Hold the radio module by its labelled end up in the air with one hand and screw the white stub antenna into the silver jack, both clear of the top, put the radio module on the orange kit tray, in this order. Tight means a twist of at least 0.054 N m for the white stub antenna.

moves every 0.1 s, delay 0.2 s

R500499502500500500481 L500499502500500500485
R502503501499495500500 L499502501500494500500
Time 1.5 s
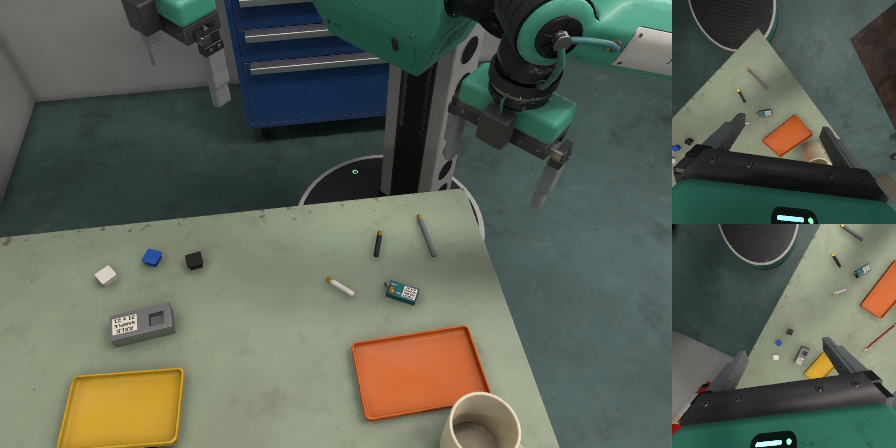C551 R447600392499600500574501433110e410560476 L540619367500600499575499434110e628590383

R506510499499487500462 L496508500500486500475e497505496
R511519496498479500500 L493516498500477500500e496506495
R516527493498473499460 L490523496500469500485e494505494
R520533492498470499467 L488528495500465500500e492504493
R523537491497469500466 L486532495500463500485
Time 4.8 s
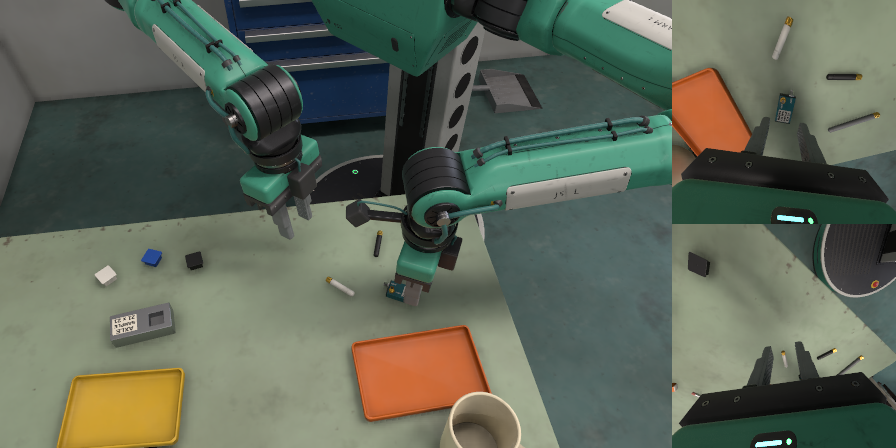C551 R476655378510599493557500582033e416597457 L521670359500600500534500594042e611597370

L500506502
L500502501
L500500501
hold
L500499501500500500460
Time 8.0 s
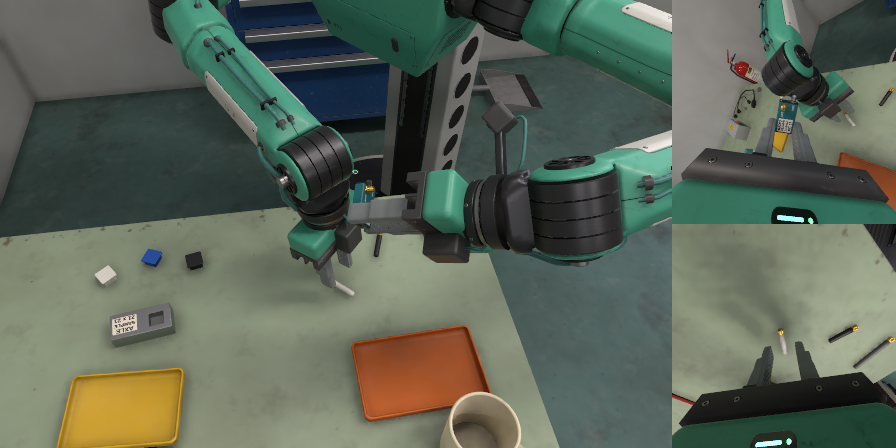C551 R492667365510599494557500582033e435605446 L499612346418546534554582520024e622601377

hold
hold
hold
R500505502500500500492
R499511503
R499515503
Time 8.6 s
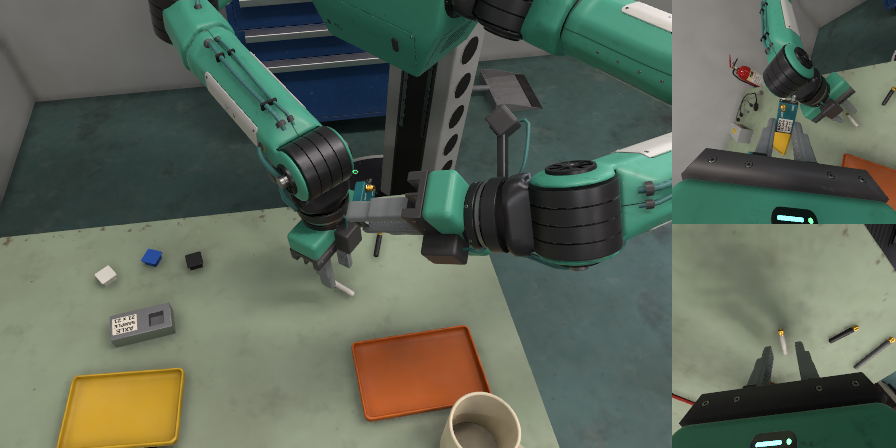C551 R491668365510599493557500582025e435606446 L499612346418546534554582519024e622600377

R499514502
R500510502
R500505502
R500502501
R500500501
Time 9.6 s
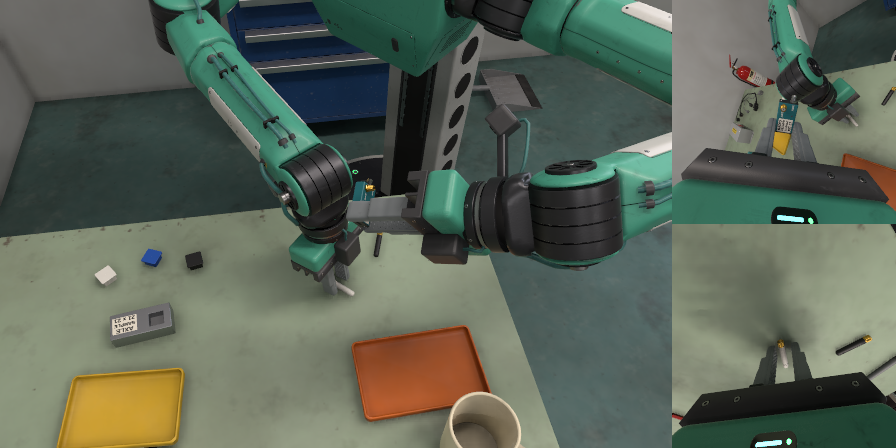C551 R491675365510599494557499582008e435610446 L499612346418546534554582519024e622600377

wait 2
R500493501
R500486502499499500500
R500477504497494498500e493489503
R500470508495487495500e484490506
R499465513494481492500e475491511 Le498499499
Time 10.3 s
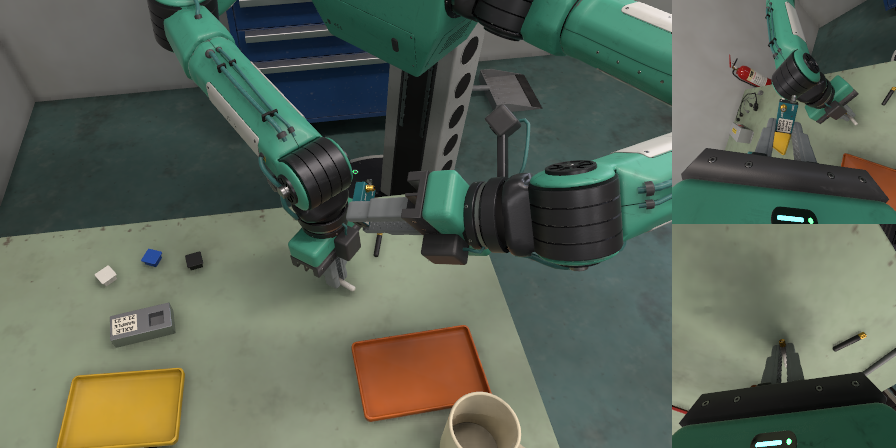C551 R491670365511599492554500584008e433607447 L499612346418546534554582519024e622600377

R498464519492477491500
R497465523491475491500
R497464526491474490500 L499497502
R496467529492474490500 L496499506
R495469531492474490500 L491499510
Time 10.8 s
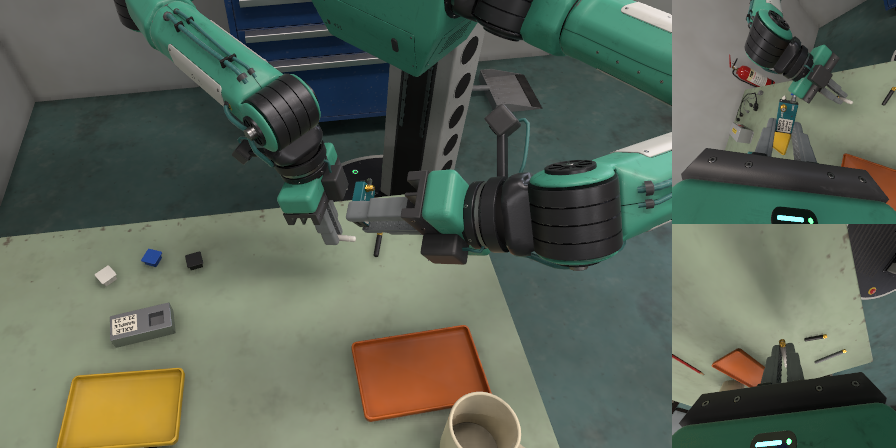C551 R490651375531594487516508598008e416604456 L499612346418546534554582519024e622600377

R494470531492474490500e475508519 L486499515
R494470530492474490500 L481499519
R494468528491474491500 L478499522
R493467525491474491500 L476499524
R492464518492474490500 L475499525500500500500
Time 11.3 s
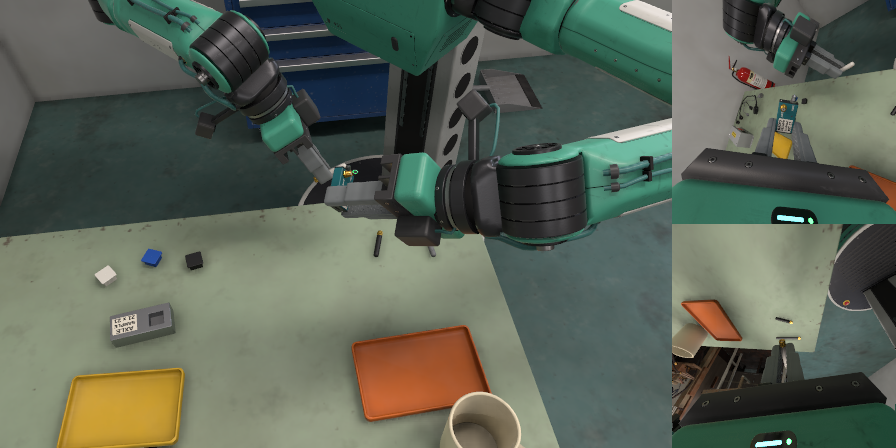C551 R487635390552585493472524593008e403609466 L490612353418546534554582519024e619599375

R493463510492474490500 L475499524
R493463500491474491500e510498491 L478499522
R494465493491475491500e517493485 L482499518e487492494
R494468490492475491500e523494480 L487499514
R494474489492475491500e526493479 L492498510500500500500e495496497
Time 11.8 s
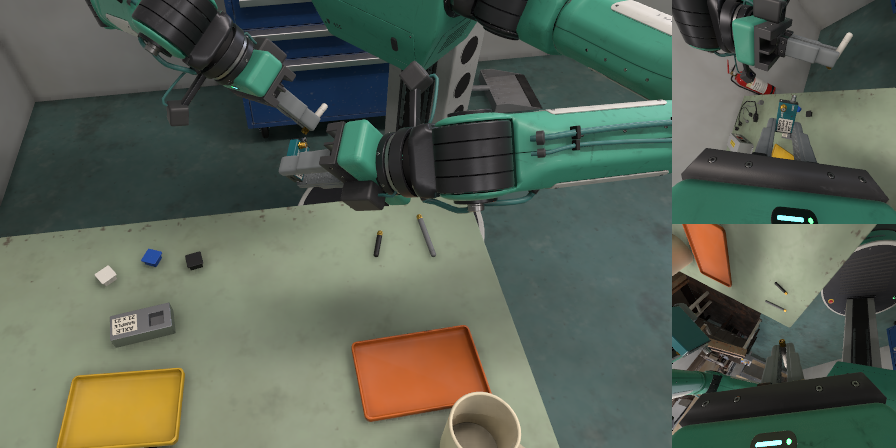C551 R483616393566575509439545566008e405609464 L478612364418546534554582519024e613595371

R494481489492479492500 L496499506
R495486490494484494500
R497491492497491497500
R499494495 L500498502
R499497498499499500500
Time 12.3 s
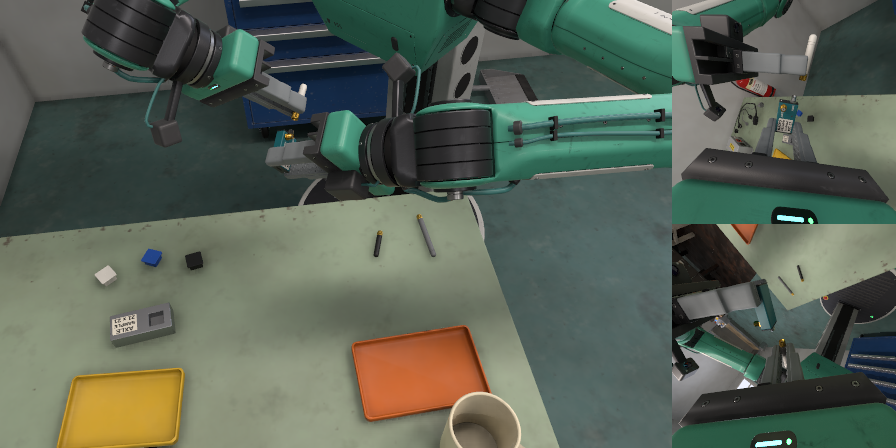C551 R480607387569568525428559538008e416605455 L475612367418546534554582520024e611594371

R499499501499500500500
hold
hold
R501500499
R501500496501500500500
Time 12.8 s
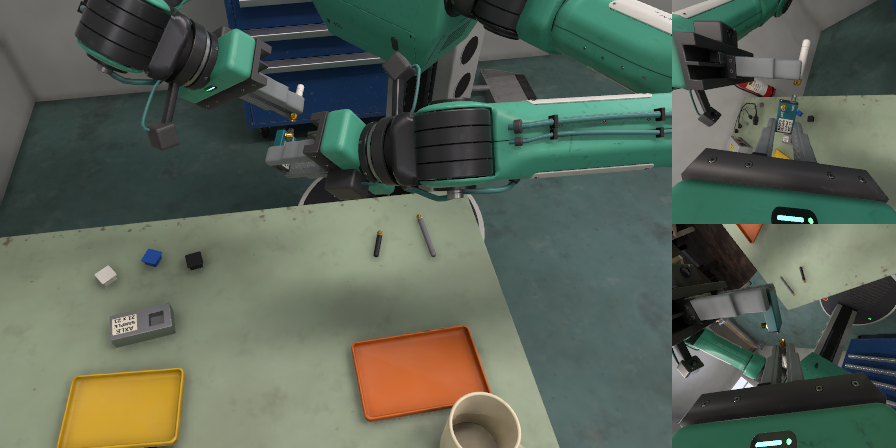C551 R480606386569568524428559537008e417605455 L475612367418546534554582519024e611594371

R500500495
R498501495500500500500
R498501497
R499500499
R500500500
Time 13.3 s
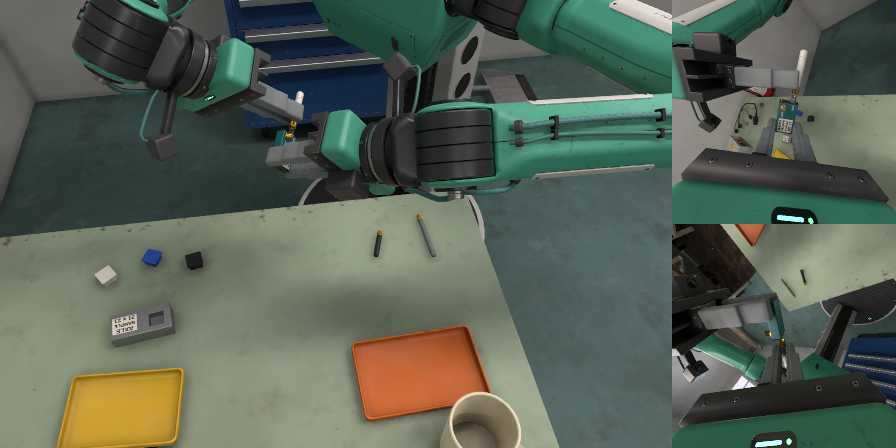C551 R480607383569568525428559537008e420604453 L476612367418546534554582519024e611594371

R500500500
R500500500
R500500500
hold
hold
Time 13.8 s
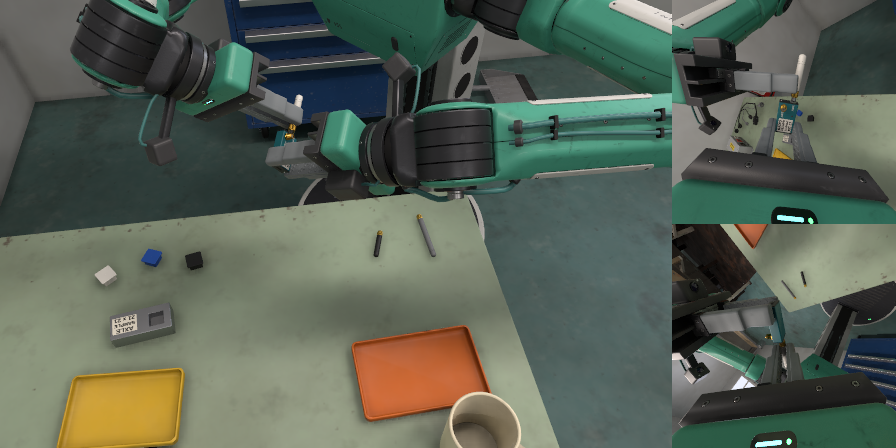C551 R480607382569568525428559537008e421604453 L476612366418546534554582519024e611594371

R500499501498503493500
R500499501497506485500
R499499501496508478500e480537514
R499499501495509475500
R500499502494510475500
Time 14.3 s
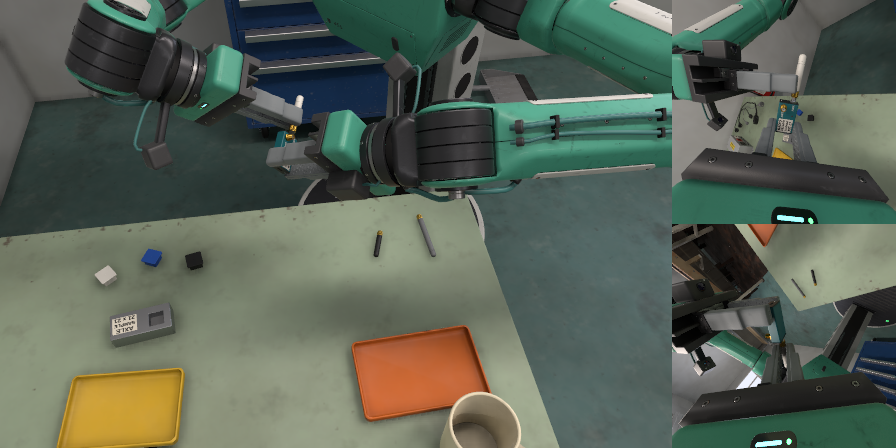C551 R480607382582554518443573539008e415613456 L475612366418546533554582519024e611594371

R500498502494510475500
R500498502495509477500
R499499501497507481522
R499499501498504489500
R499499501499502496500
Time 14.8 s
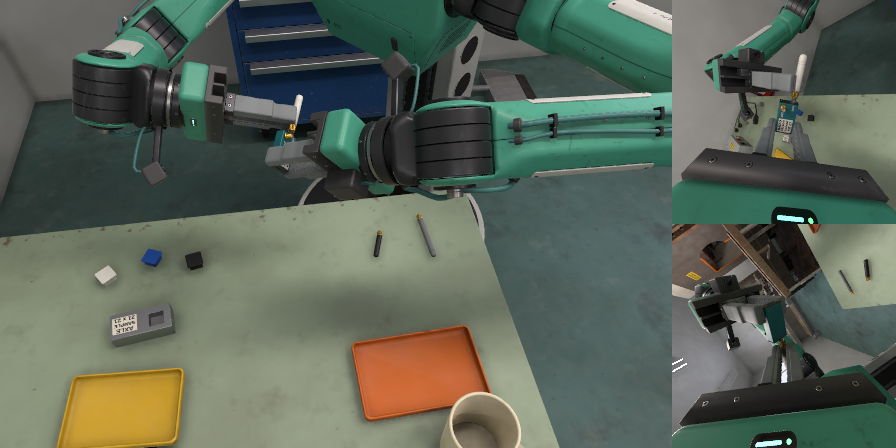C551 R480607382599517500485591538009e410638465 L475612367418546533554582519024e611594371

R500498502
R500499502500501500500
R500499502499506502500e491499507
R500500501498512505500
R500499501498519508500
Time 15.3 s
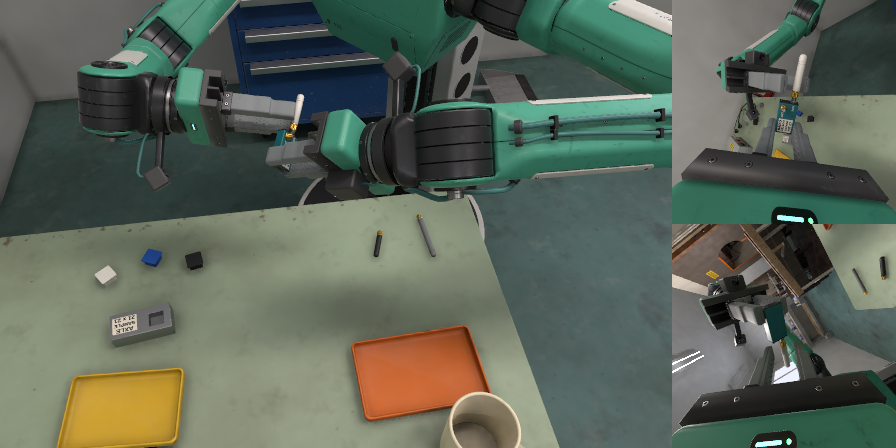C551 R480607381599514494489592538030e409640467 L476612367418546534554582520024e611594371

R500499501498523510500
R500499501497526511500e471485524
R500500501497526511500
R500499501497525510500
R500499501497525510500
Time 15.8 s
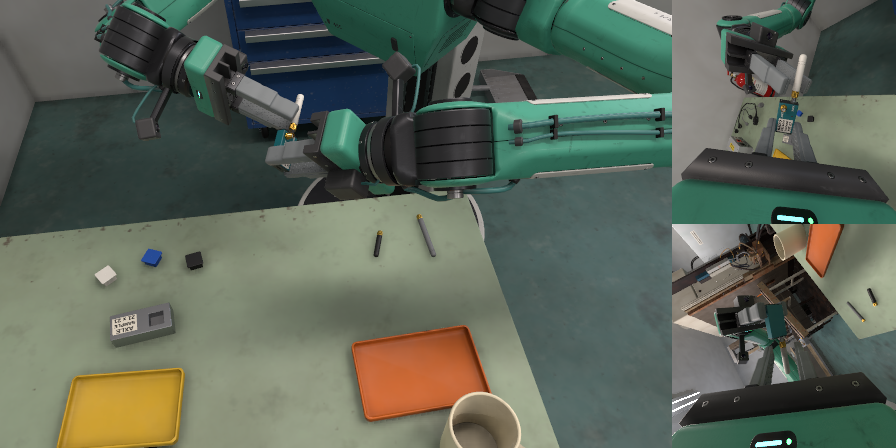C551 R480608381584530454488592538030e395634479 L476612367418546534554582519024e611594371

R500499501497525511500
R500499502497525511500
R500500501497526510500
R500500500497526510500
R499499500497526511500
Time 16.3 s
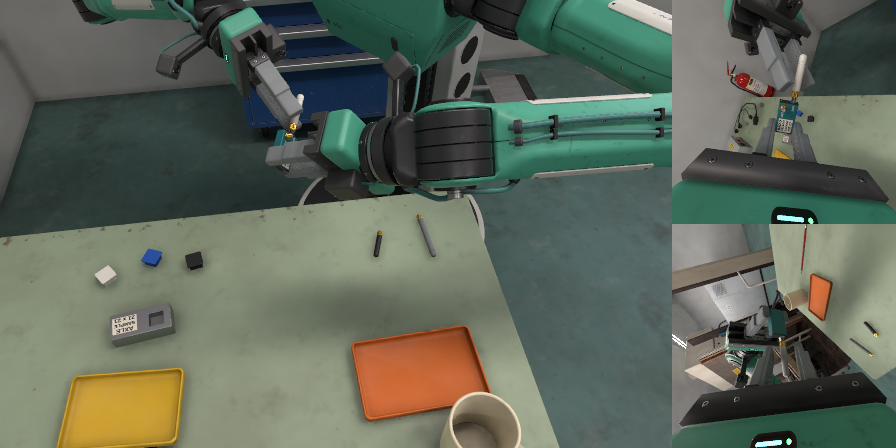C551 R480608381548539421488592538030e388617482 L476612367418546534554582519024e611594371

R499499501497526511500
R499498501497526510500
R498499501497526510500
R498498501497523509500
R499499501498517507500
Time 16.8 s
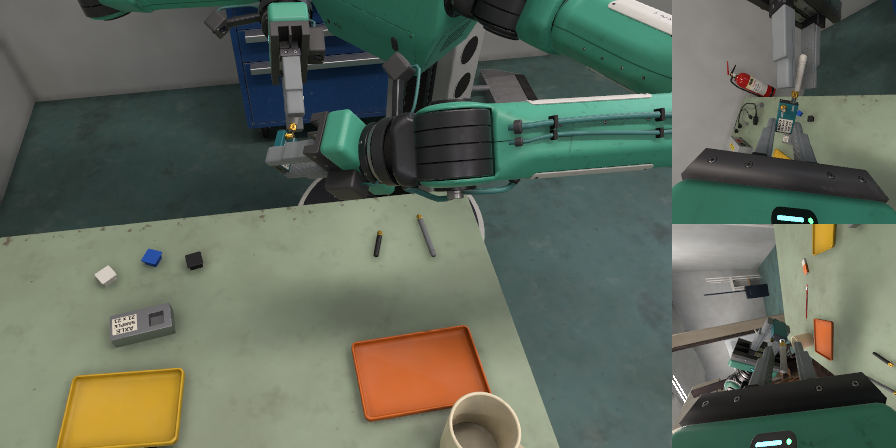C551 R480608380500538407489592537030e398609470 L475612367418546534554582519024e611594371

R499500502499510504500
hold
hold
hold
R500499501500500500488
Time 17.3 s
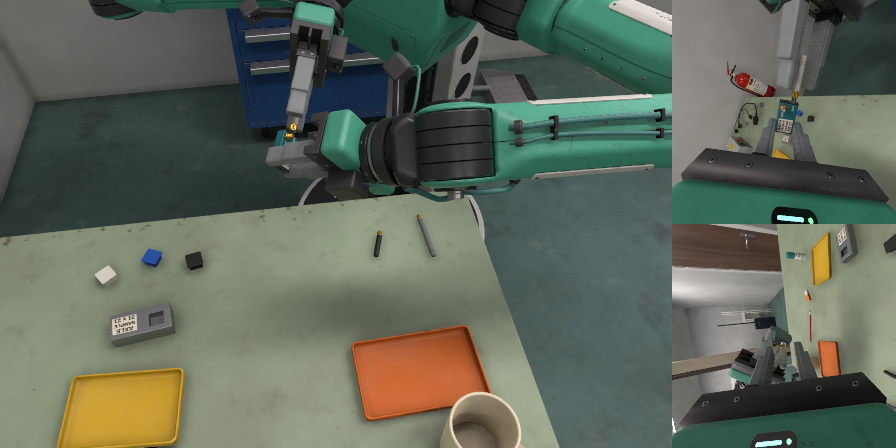C551 R479607381482535408489592537030e404605464 L475612367418546534554582519024e611594371

hold
R500498501
hold
hold
hold
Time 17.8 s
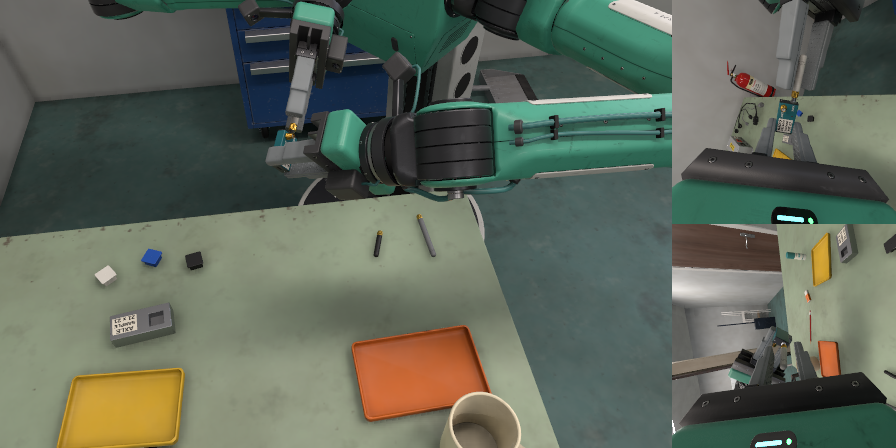C551 R479607380482535408489592537029e404605464 L476612367418546534554582519024e611594371

R500499502500500500482
hold
hold
hold
R500499501499501497500
R500499501496507481500
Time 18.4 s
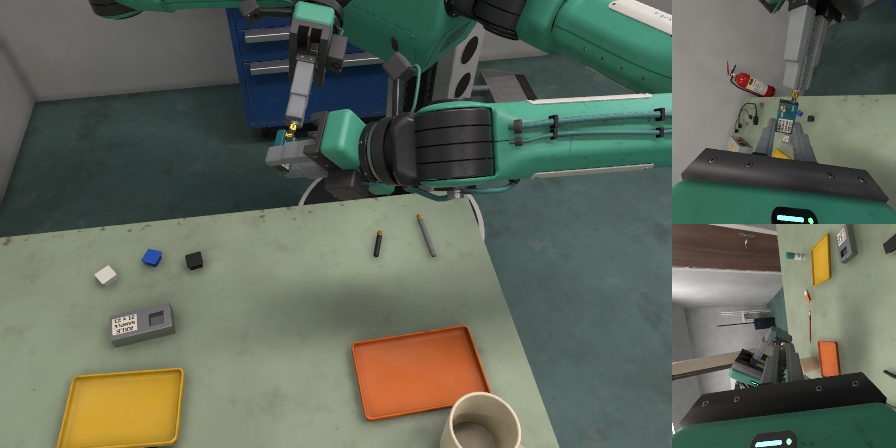C551 R479607380482535408489592537008e404605464 L476612367418546534554582519024e611594371

R500499501492514463500
R500499501490518453500
R500499501490519452500
R500499502490518451500
R500499502490518452500
